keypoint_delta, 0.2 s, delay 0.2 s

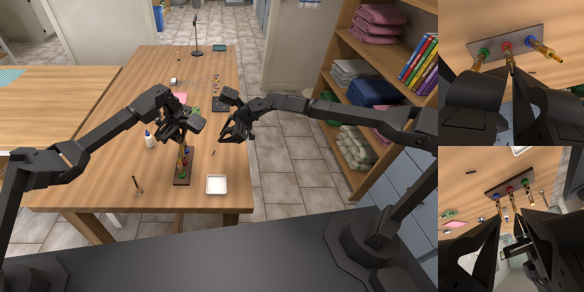R 7 471 514, -68 72 12, -22 -4 -98, 30. L -131 519 539, 10 99 9, 46 -13 88, 4. Camera 649, 0 71 71, 100 0 0

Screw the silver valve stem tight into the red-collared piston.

R500500500 L499500500504502481489500514
